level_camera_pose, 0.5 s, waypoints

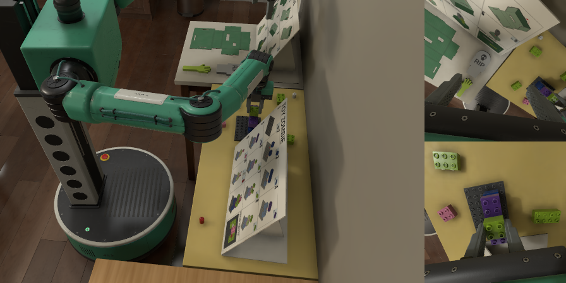R 149 954 987, 0 100 1, 99 0 -12, 31. L 182 737 1307, -1 100 0, 35 0 -94, 110. Camera 1061, 0 75 66, 100 0 0
R537738497500600501599500488031 L545684577499600500535500406110

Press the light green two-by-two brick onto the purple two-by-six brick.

R537740497500600501599500488000
